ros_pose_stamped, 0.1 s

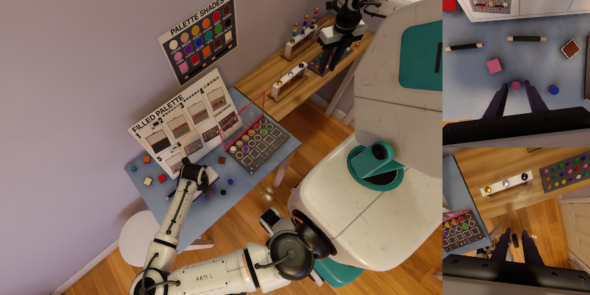R 399 -340 232, 0 0 -100, -41 -91 0, 30. L 367 304 21, 0 0 -100, 9 -100 0, 44. Base. Camera 115 289 857, 41 -16 -90, -60 -79 -13
right_pose: {position: {x: 0.3992, y: -0.3400, z: 0.2316}, orientation: {x: -0.977, y: 0.212, z: 0.001, w: 0.002}}
right_gripper: {position: 0.0297}
left_pose: {position: {x: 0.3675, y: 0.3037, z: 0.0212}, orientation: {x: -0.999, y: -0.046, z: 0.000, w: 0.000}}
left_gripper: {position: 0.0445}
base: {forward: 0.0000, left: 0.0000, turn_left: 0.000}

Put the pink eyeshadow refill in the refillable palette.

right_pose: {position: {x: 0.3993, y: -0.3400, z: 0.2315}, orientation: {x: -0.977, y: 0.212, z: 0.001, w: 0.002}}
left_pose: {position: {x: 0.3673, y: 0.3038, z: 0.0212}, orientation: {x: -0.999, y: -0.051, z: 0.000, w: 0.000}}
left_gripper: {position: 0.0215}
